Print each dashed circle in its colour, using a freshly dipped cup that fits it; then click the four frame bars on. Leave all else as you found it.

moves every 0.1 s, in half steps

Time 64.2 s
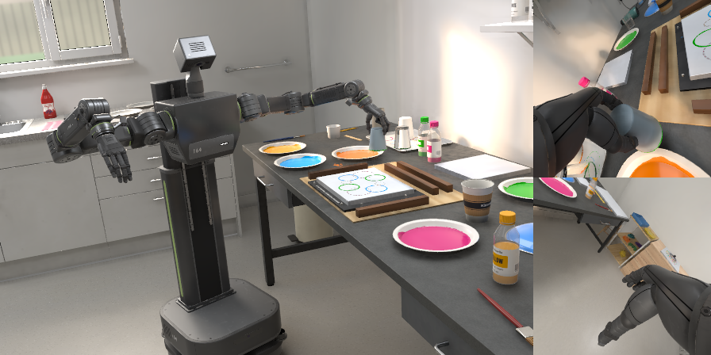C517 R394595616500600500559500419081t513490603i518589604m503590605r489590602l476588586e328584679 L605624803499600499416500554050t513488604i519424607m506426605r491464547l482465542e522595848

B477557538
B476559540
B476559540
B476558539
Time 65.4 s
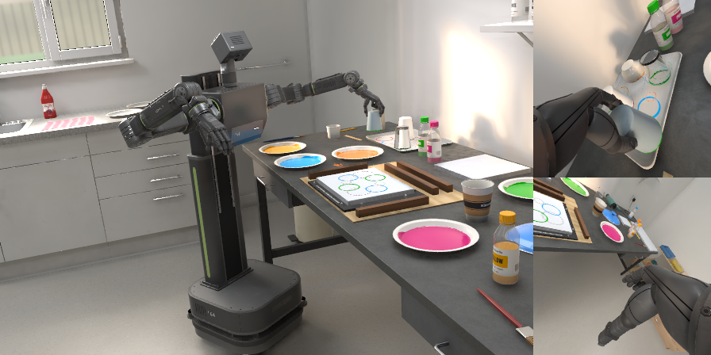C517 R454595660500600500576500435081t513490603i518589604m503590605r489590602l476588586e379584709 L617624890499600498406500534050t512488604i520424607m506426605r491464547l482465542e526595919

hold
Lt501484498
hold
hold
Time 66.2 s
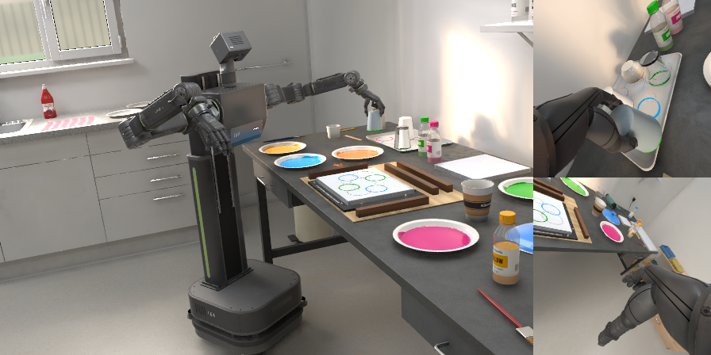C517 R454595660500600500576500435081t513490603i518589604m503590605r489590602l476588586e379584709 L618624889499600498406500534050t512488605i520424607m506426605r491464547l482465542e527595919

L534500466t502485497i499501500
L551500452
L559502443
L559508443
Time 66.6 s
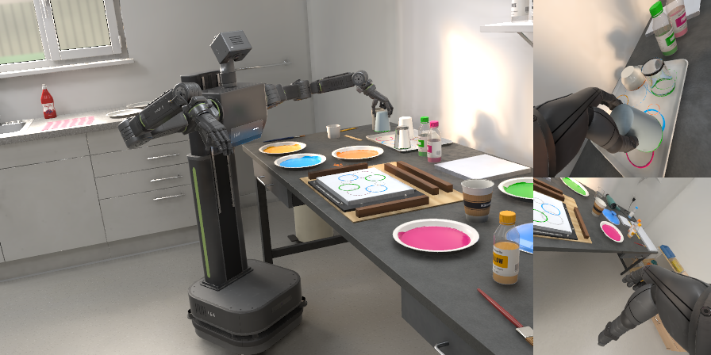C517 R454595660500600500576500435081t513490603i518589604m503590605r489590602l476588586e379584709 L627625881499600498406499534050t514488604i519424607m506426605r491464547l482465542e535591915

L544526456
L528544474
L512556487
L504556496
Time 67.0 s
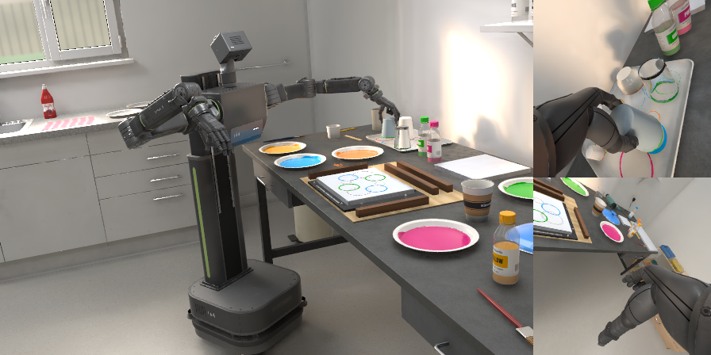C517 R454595660500600500576500435081t513490603i518589604m503590605r489590602l476588586e379584709 L632633876499600499406499534050t514488604i519424607m506426605r491464547l482465542e541589911

L499546499
L499532501
L499516501
hold
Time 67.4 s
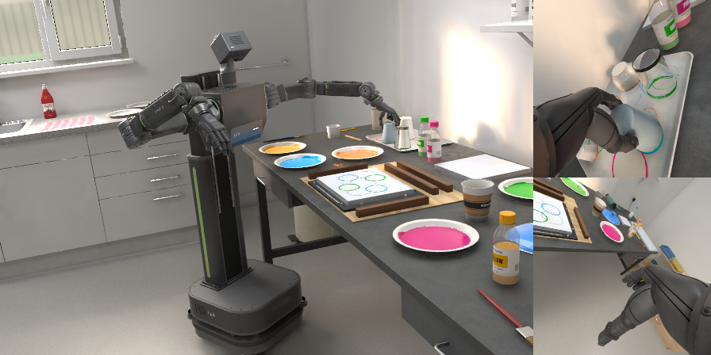C517 R454595660500600500576500435081t513490603i518589604m503590605r489590602l476588586e379584709 L633638876499600498406500534050t514488604i519424607m506426605r491464547l482465542e541589910

hold
Lt499485498
hold
Lt499489499m500510499
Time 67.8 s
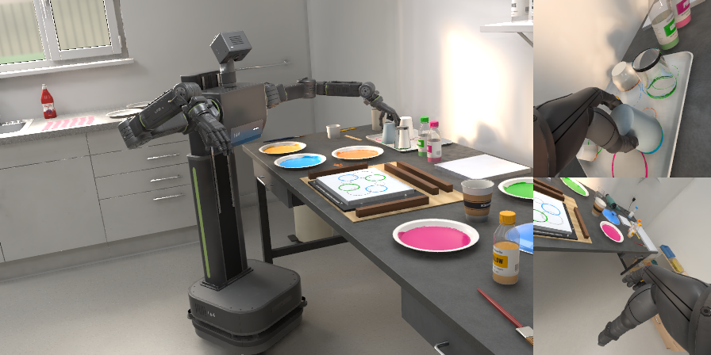C517 R454595660500600500576500435081t513490603i518589604m503590605r489590602l476588586e379584709 L633638876499600498406500534050t513488604i519424607m506426605r491464547l482465542e541589910

Lt500496500i500501500m500504500
L497500500499500501500t501500500i500499500m500499500
Lt501501500i500498500m500499500
L499496501t500501500i500497500m500498500
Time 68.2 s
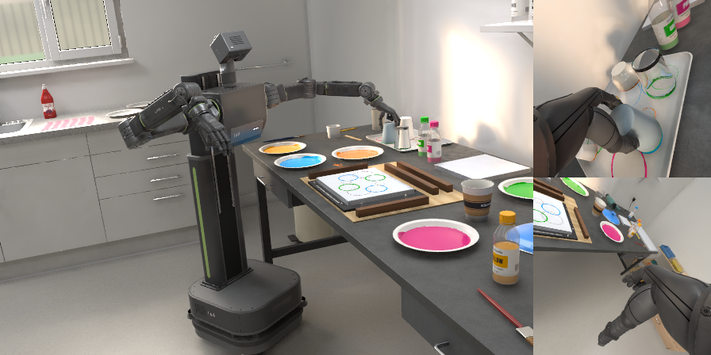C517 R454595660500600500576500435081t513490603i518589604m503590605r489590602l476588586e379584709 L632638876499600498406499534054t514490604i519422607m506424605r491464547l482465542e541589910

L499484501t500502500i500497500m500498500
L499466501500498500500t500507500i500495499m500494500r500501501l500500501
L500444503500494500500t499513500i500494499r500500503l501502502
L503430506500492500500t499511500i500494498r500502505l500501503
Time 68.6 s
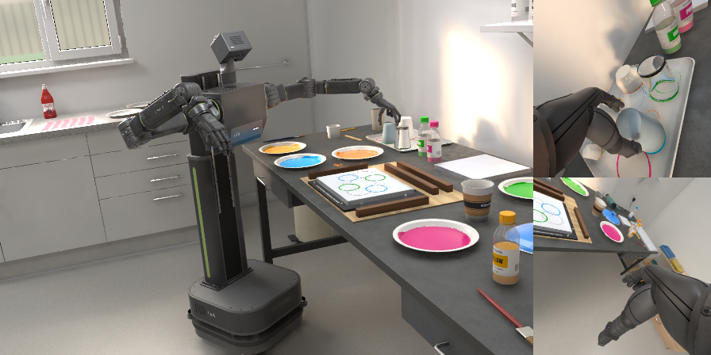C517 R454595660500600500576500435081t513490603i518589604m503590605r489590602l476588586e379584709 L633632876498600498405499532069t513499605i519417606m506419605r491464549l482466544e541589911

L509440517500490497500i500494498r500501503l501502505
L516462529500486494500i500497499r501502503
L530484547500476492500i501500500r501501503l500500503
L540494563500468492500i500502501l500500501
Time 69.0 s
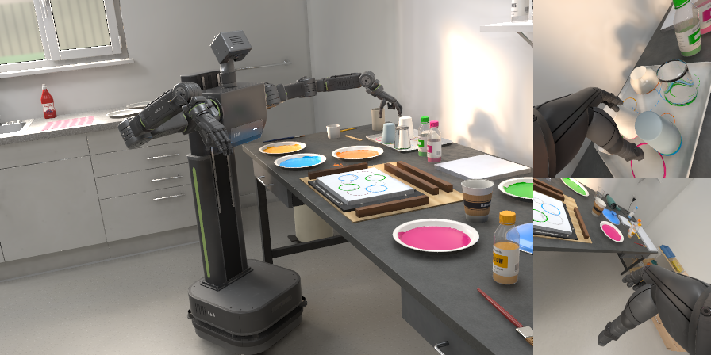C517 R454595660500600500576500435081t513490603i518589604m503590605r489590602l476588586e379584709 L637625882502600497402502521075t513503605i520413605m506418605r492467553l482467548e542588910

L546498574500460489500i500504501r500500502l500500502
L549498579501456487500i500504500
L550502581502454486500i500504500
L552506579504454487500
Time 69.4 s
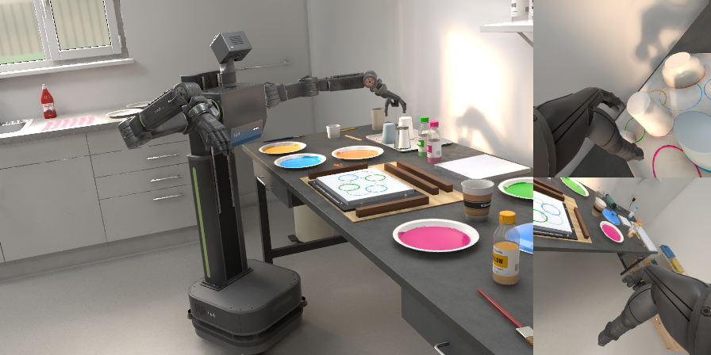C517 R454595660500600500576500435081t513490603i518589604m503590605r489590602l476588586e379584709 L646626896509600499400509495072t513503605i520418606m506418605r492467555l482467550e544587908

L547520572504456487500
L540534563504462490500r500500501
L530554547503474491500
L521566533503486494500
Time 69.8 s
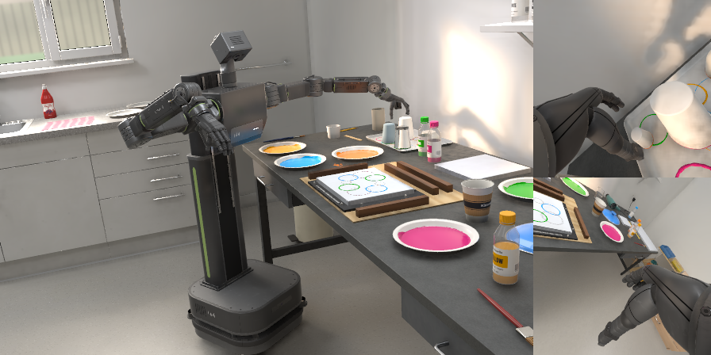C517 R454595660500600500576500435081t513490603i518589604m503590605r489590602l476588586e379584709 L653633906514599503404514475072t513503605i520419606m506418605r492467556l482467550e549586904

L513562524
L510548518
L507526513
hold
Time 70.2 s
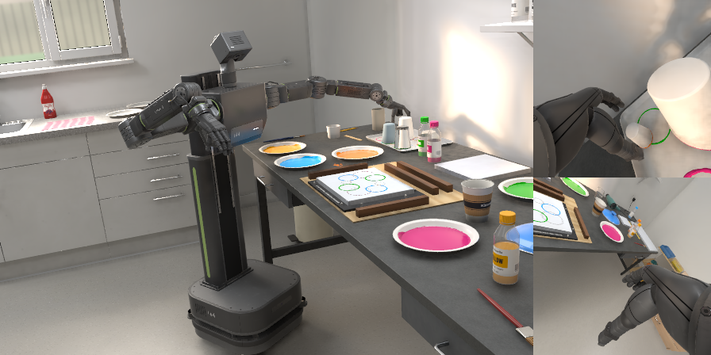C517 R455595660500600500576500435081t513490603i518589604m503590605r489590602l476588586e379584709 L655641909515599503405515474072t513503605i520419606m506418605r492467556l482467550e552587900

L500500503
hold
hold
L499510504t500497500i500502500m500503500
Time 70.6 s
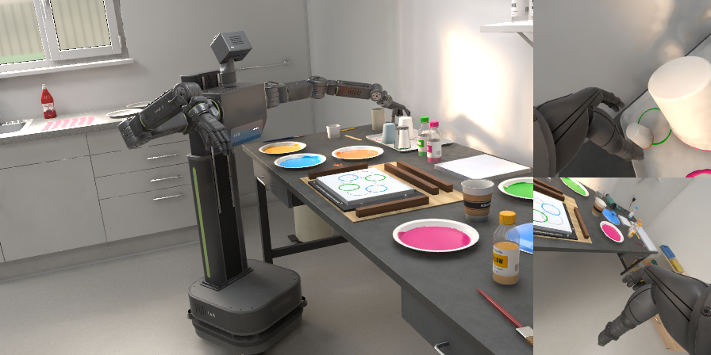C517 R454595660500600500576500435081t513490603i518589604m503590605r489590602l476588586e379584709 L655641909515599504405515474072t513503605i520419606m506418605r492467556l482467550e553587900

L497524509t500495500i500504500m500505500
L496534507t500495500i500504500
L497536503501500499500t500495500i500504500m500505500
L499530501t500495500i500504500m500505500
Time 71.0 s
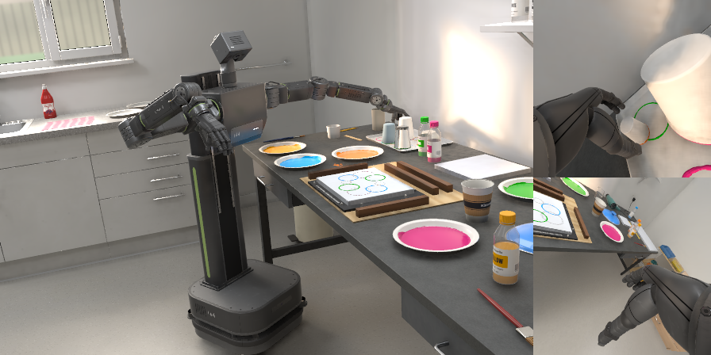C517 R454595660500600500576500435081t513490603i518589604m503590605r489590602l476588586e379584709 L655647910515599504405516474060t513497605i520424606m506424605r492467556l482467550e554588899

L499520501t500495500i500504500m500505500
L499510501t500496500i500504500m500505500
L497502500t500496500i500504500m500505500
Lt500496500i500504500m500505500
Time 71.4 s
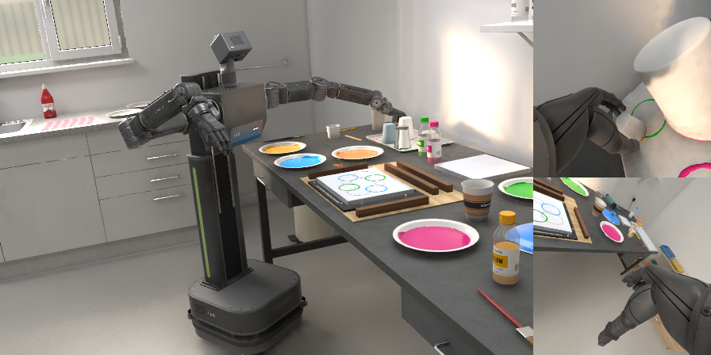C517 R454595660500600500576500435081t513490603i518589604m503590605r489590602l476588586e379584709 L655649910515599504405516474049t513492605i520429606m506431605r492467556l482467550e554589898

Lt500496500i500504500m500505500
Lt500496500i500505500m500505500
Lt500496500i500504500m500505500
Lt500496500i500505500m500505500
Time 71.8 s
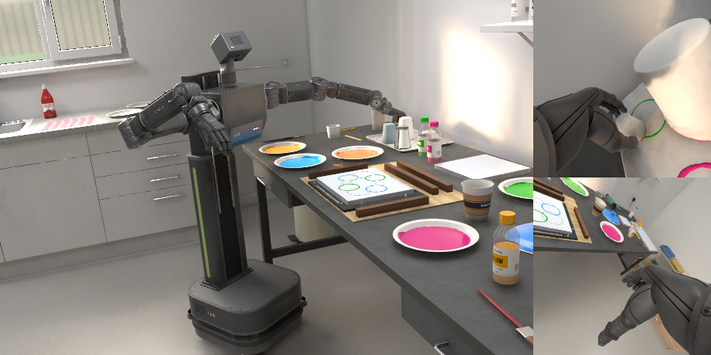C517 R454595660500600500576500435081t513490603i518589604m503590605r489590602l476588586e379584709 L655649910515599504405516474039t513487605i520434606m506437605r492467556l482467550e554589898

Lt500496500i500505500m500505500
Lt500496500i500505500m500505500
Lt500496500i500506500m500505500
Lt500496500i500506500m500505500
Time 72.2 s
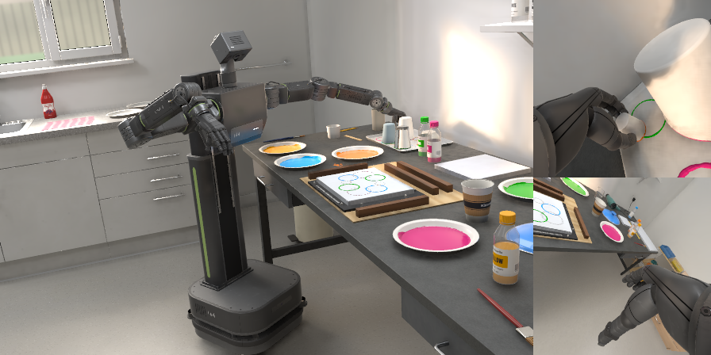C517 R454595660500600500576500435081t513490603i518589604m503590605r489590602l476588586e379584709 L655649910515599504405516474028t513483605i520441606m506443605r492467556l482467550e554589898

Lt500495500i500506500m500505500
Lt499500500i500502500m500503500
Lt500495499i500502499m500502499r500500499
Lt501490498i500504499m500503498r500500498l500500498
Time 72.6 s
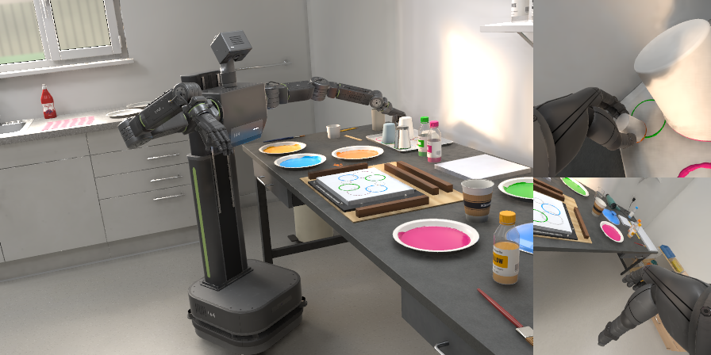C517 R454595660500600500576500435081t513490603i518589604m503590605r489590602l476588586e379584709 L655649910515599504405516474026t512482605i520443606m506445606r492467555l482467550e554589898

Lt502486496i499506498m499505497r500500497l501500498
Lt501487497
L499496501t501487497i499508498m500506498r500500498l501500498
L499484501r500500498
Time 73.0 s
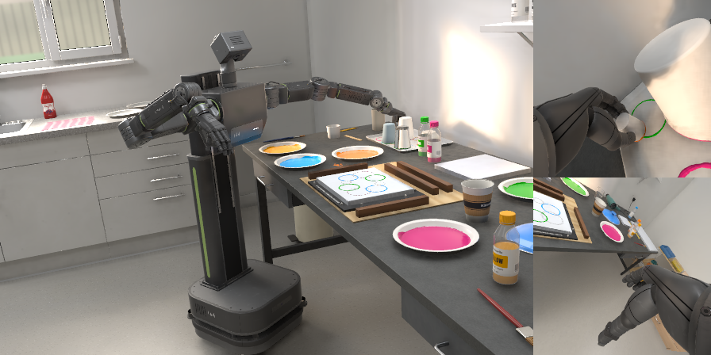C517 R454595660500600500576500435081t513490603i518589604m503590605r489590602l476588586e379584709 L655649910515599504405516474024t513481604i520443605m505446605r492467552l483467547e554589898

L497468500500502500500r500500498l500500498
L496438499500504500500
L493412493500508500500r500500498l500500498
L482394481500512500500
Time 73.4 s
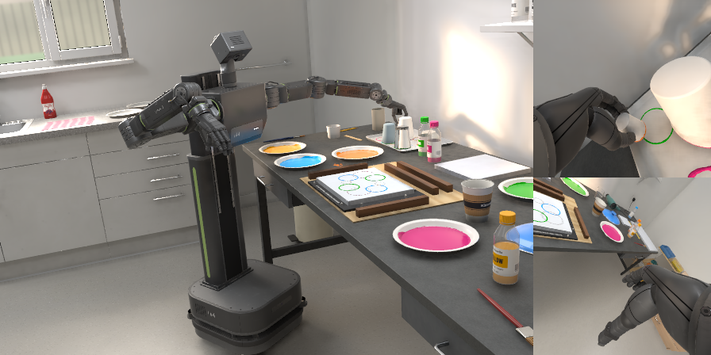C517 R455595660500600500576500435081t513490603i518589604m503590605r489590602l476588586e379584709 L655637909515599504404516477023t513481604i520444605m506446605r492467550l482467545e552587901

L469390466500518500500r500500498l500499498
L453398448500524500500
L442414434500532500500
L436442423500538500500t502487497r499499499l500499499
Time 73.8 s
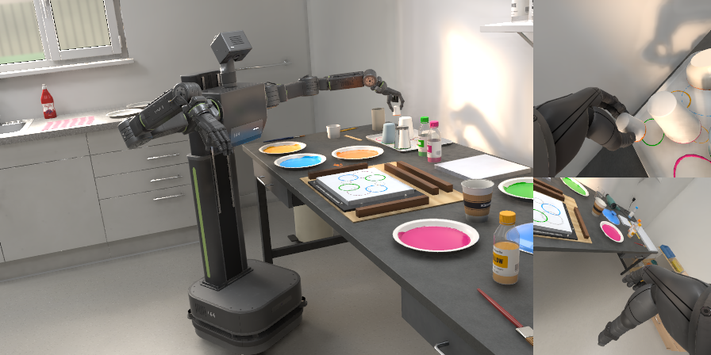C517 R454595660500600500576500435081t513490603i518589604m503590605r489590602l476588586e379584709 L647621900516599502402516492023t513481604i520444605m506446605r492467549l482466544e544586908

L433470417499542501500e454516531
L430492414499544501500
L430504414499546501500
L428512413499546501500r500499499
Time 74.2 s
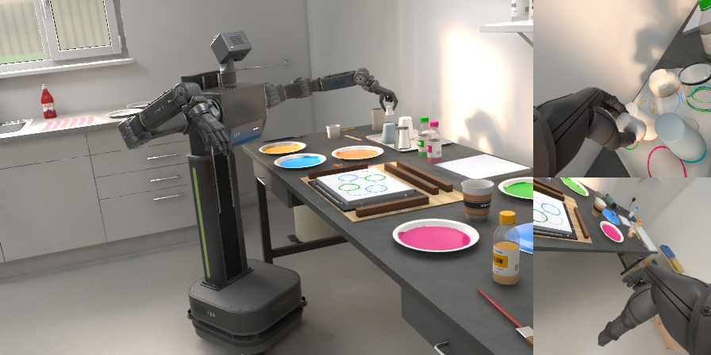C517 R454595660500600500576500435081t513490603i518589604m503590605r489590602l476588586e379584709 L635619885516599498403516518023t513481604i520444605m506446605r491466548l482465543e536589914

L430514414499546501500
L430516414499546501500
L430516414497546503500
L428520413497546503500e485510508
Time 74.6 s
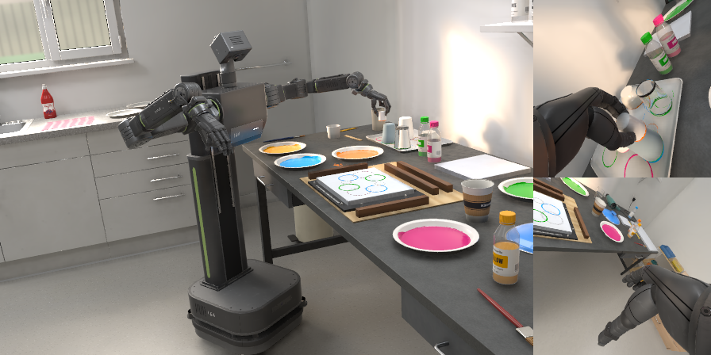C517 R454595660500600500576500435081t513490603i518589604m503590605r489590602l476588586e379584709 L623621870515599494411516544023t513481604i520444605m506446605r492465547l482465543e531590917

L428522413499546501500e485510508
L430524414499546501500e490510505
L430524414499544501500e496506502
L430524414499544501500
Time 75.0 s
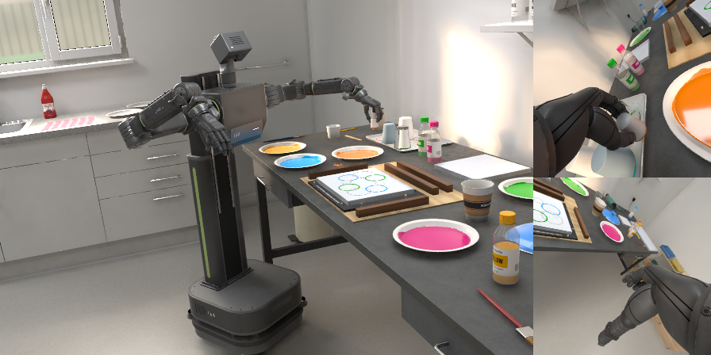C517 R454595660500600500576500435081t513490603i518589604m503590605r489590602l476588586e379584709 L611625854513599491426516566023t513481604i520444605m506446605r492465547l482465543e529591918

L430526414499546501500
L430526414497546503500
L430526414497546503500
L430526414499544501500
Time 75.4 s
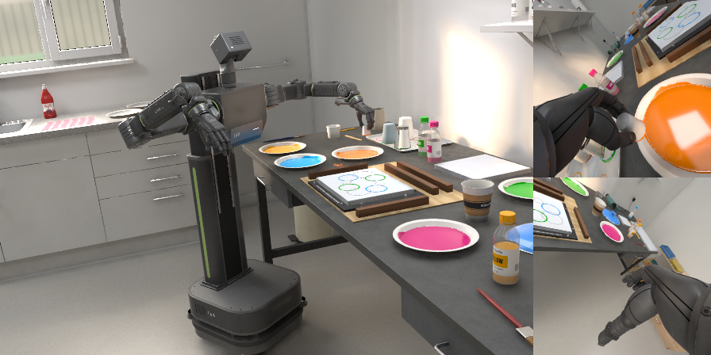C517 R454595660500600500576500435081t513490603i518589604m503590605r489590602l476588586e379584709 L599629839509599487447516583023t513481604i520444605m506446605r492465547l482465543e531591917

L430526414499544501500
L433524417499542501500
L438524425500540503500
L452518443499532501500
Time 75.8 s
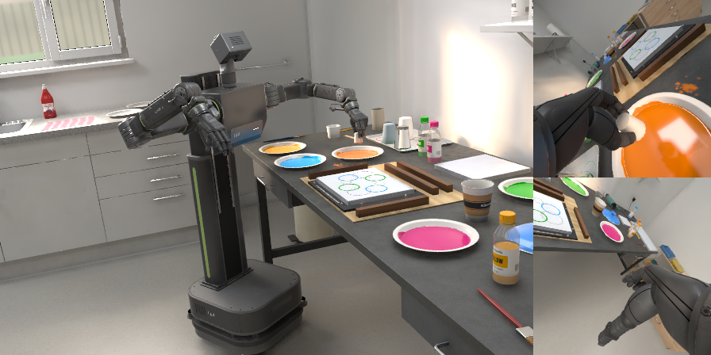C517 R454595660500600500576500435081t513490603i518589604m503590605r489590602l476588586e379584709 L588634825506599486469515594023t513481604i520444605m506446605r492465547l482465543e536589914

L465512461499522501500
L480506481
hold
hold
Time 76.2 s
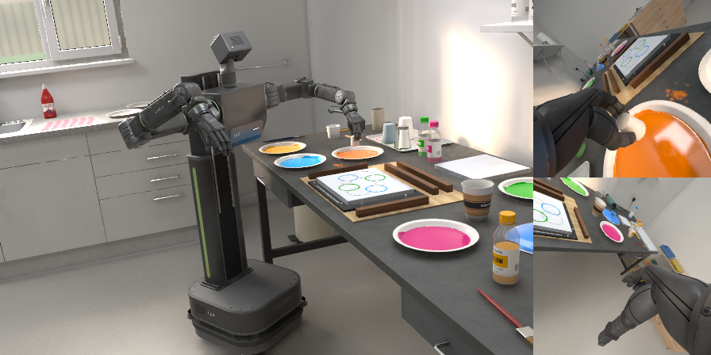C517 R454595660500600500576500435081t513490603i518589604m503590605r489590602l476588586e379584709 L585635821504599485476516596023t513481604i520444605m506446605r492465547l482465543e539589912

hold
hold
hold
L506508500
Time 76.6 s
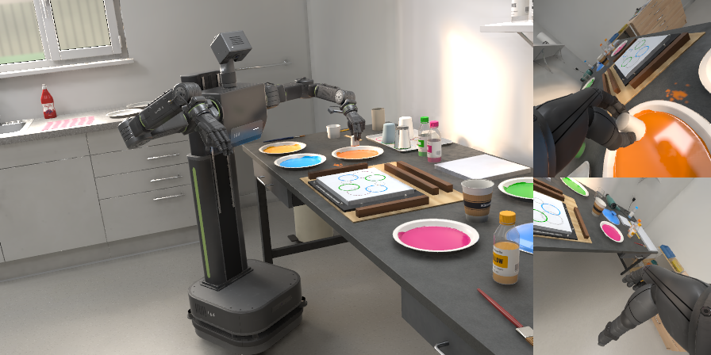C517 R454595660500600500576500435081t513490603i518589604m503590605r489590602l476588586e379584709 L585635821504599485476516596023t513481604i520444605m506446605r492465547l482465543e539589912

L510518501500502500500
L510540501
L507556501
L501556501
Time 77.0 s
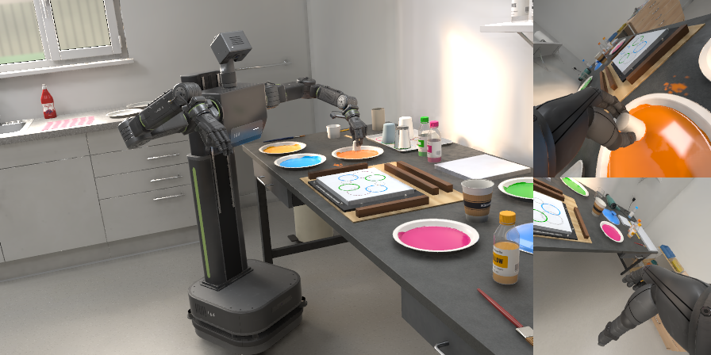C517 R454595660500600500576500435081t513490603i518589604m503590605r489590602l476588586e379584709 L586642821503599485476516596023t513481604i520444605m506446605r492465547l482465543e541588911

L499544501
L499534501
L499526501
L499516501
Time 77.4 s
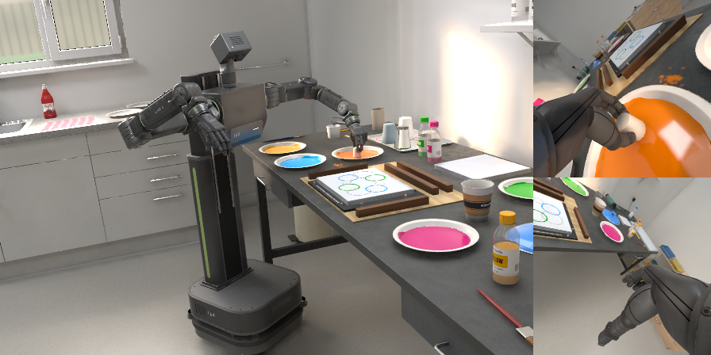C517 R454595660500600500576500435081t513490603i518589604m503590605r489590602l476588586e379584709 L586648821504599485476516596023t513481604i520444605m506446605r492465547l482465543e542588910

L499506501
L499486501
L499468501500502500500e492506503
L498442496500504500500e493508504
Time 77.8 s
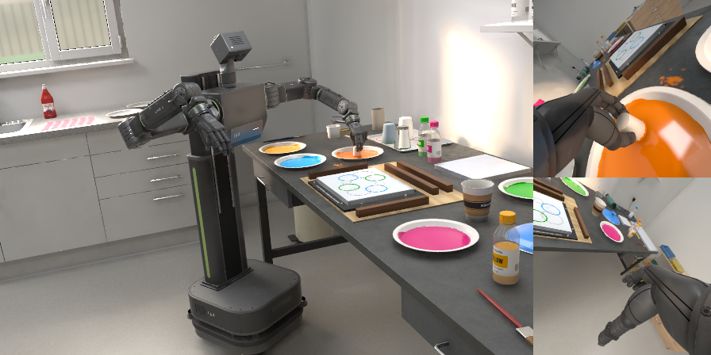C517 R454595660500600500576500435081t513490603i518589604m503590605r489590602l476588586e379584709 L586646821504599485477516596023t513481604i520444605m506446605r492465547l482465543e542589910

L495426487500506500500
L489434462t502487497m499504499r500499500
L481454433500504500500
L475476402
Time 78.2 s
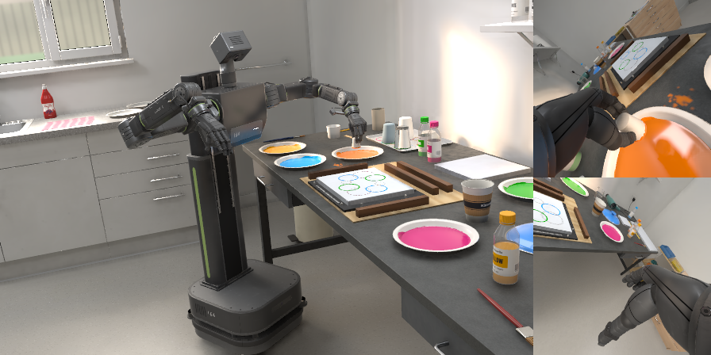C517 R454595660500600500576500435081t513490603i518589604m503590605r489590602l476588586e379584709 L584635813503599485480515597023t513481604i520444605m505446605r492464547l482465543e544588908

L468490382
L465496374500502500500
L462496371
L462496371497504500500
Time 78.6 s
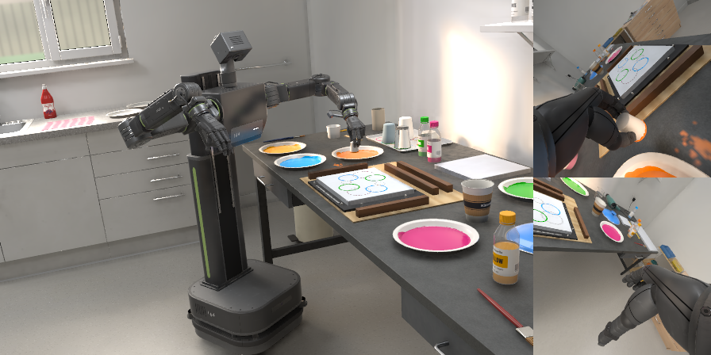C517 R454595660500600500576500435081t513490603i518589604m503590605r489590602l476588586e379584709 L579635791503599486481514597023t513481604i520444605m505446605r492464547l482465543e557584894

L464496369e565476382
L464498369
L464498369499502499500
L464496369
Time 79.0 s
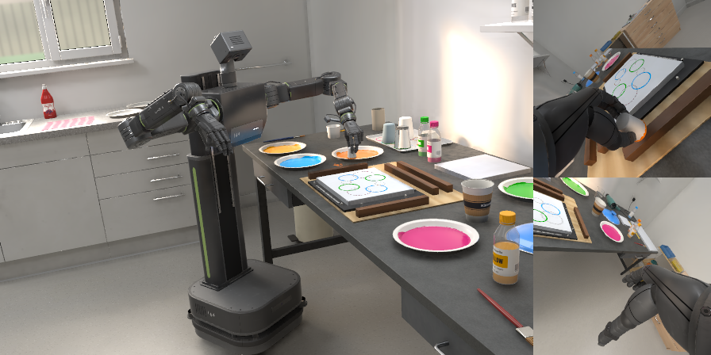C517 R454595660500600500576500435081t513490603i518589604m503590605r489590602l476588586e379584709 L573634768502599485482515597023t513481604i520444605m505446605r492464547l482465543e568581873

L464496369499502499500
L464496369e517492368
L465496371e506492363
L465498371499502499500
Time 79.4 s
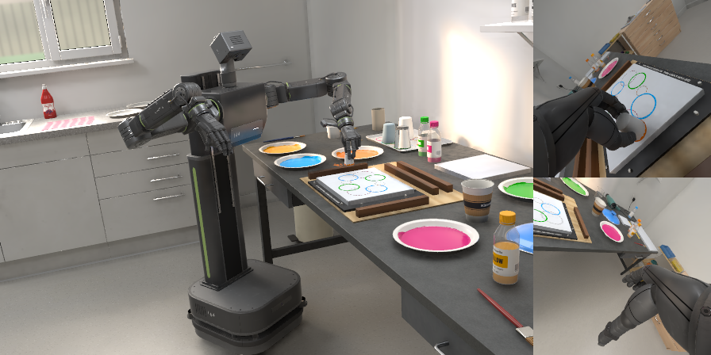C517 R454595660500600500576500435081t513490603i518589604m503590605r489590602l476588586e379584709 L566634744502599485483515597023t513481604i520444605m505446605r492464547l482465543e571579850

L465498371
L467496375
L470496383497502500500
L476498409e472504407
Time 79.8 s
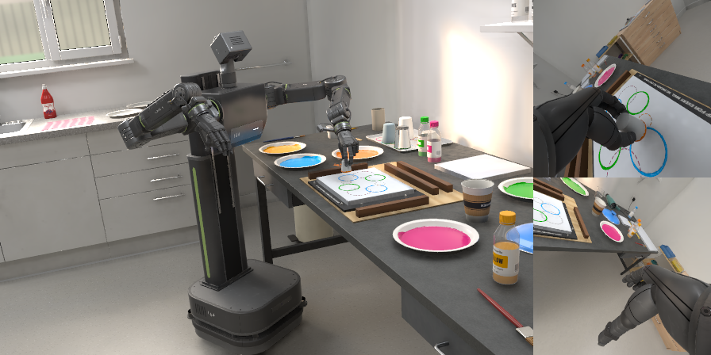C517 R454595660500600500576500435081t513490603i518589604m503590605r489590602l476588586e379584709 L561634722502599486485515598023t513481604i520444605m505446605r492464547l482465543e568580827

L483500434
L492504465
L497508486
L501506499t500487497i498508498m501504499
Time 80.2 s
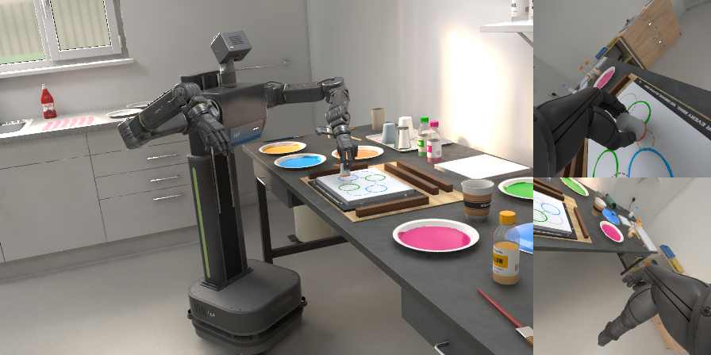C517 R454595660500600500576500435081t513490603i518589604m503590605r489590602l476588586e379584709 L559635716502599485485515598023t513481604i520444605m505446605r492464547l482465543e565581819

hold
hold
L500500503
hold
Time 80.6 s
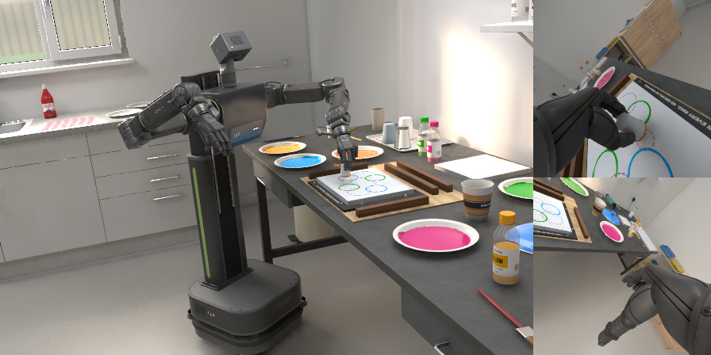C517 R454595660500600500576500435081t513490603i518589604m503590605r489590602l476588586e379584709 L559635716502599485485516598023t512481604i519444605m506446605r492464547l482465543e565581819

hold
hold
L500498506
hold
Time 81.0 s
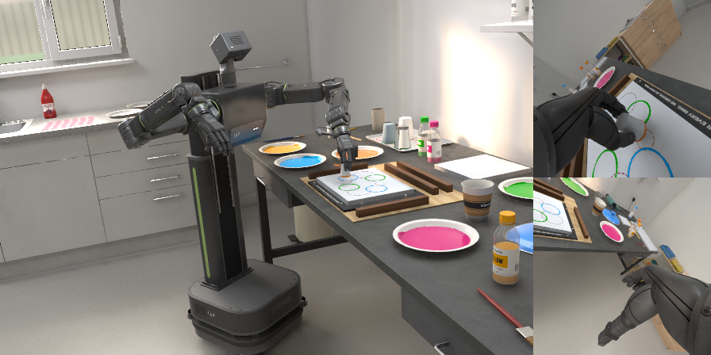C517 R454595660500600500576500435081t513490603i518589604m503590605r489590602l476588586e379584709 L559635716502599485485516598023t512481604i519444605m506446605r492464547l482465543e565581819

hold
hold
L502498510
L505500515
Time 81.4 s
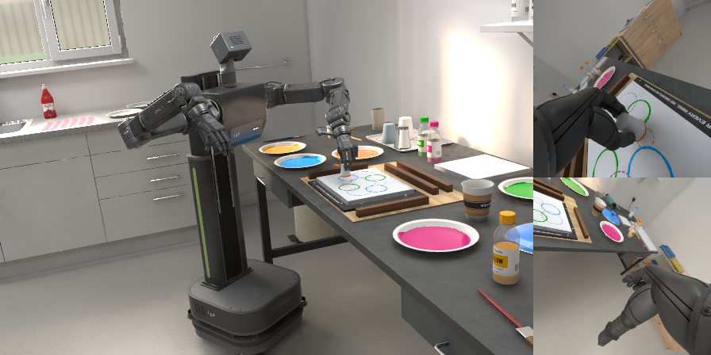C517 R454595660500600500576500435081t513490603i518589604m503590605r489590602l476588586e379584709 L559635716502599485485516598023t512481604i519444605m506446605r492464547l482465543e565581819

L505510515
L502520510t502487497
L499526504
L499526501
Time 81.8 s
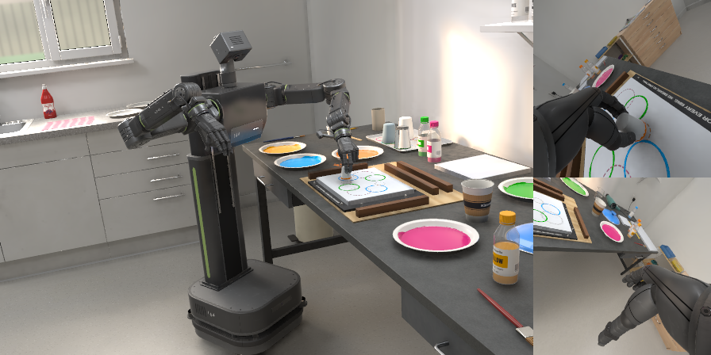C517 R454595660500600500576500435081t513490603i518589604m503590605r489590602l476588586e379584709 L560639718502599485485516598024t513481604i519444605m506446605r492464547l482465543e566583821

L500522503
L500518503
L500514503
L500510503
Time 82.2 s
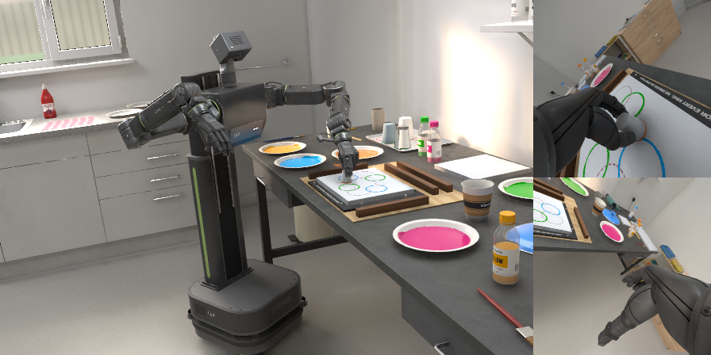C517 R454595660500600500576500435081t513490603i518589604m503590605r489590602l476588586e379584709 L560642718502599484485516598024t513481604i519444605m506446605r492464547l482465543e566585820

hold
hold
L500498503
L500490503
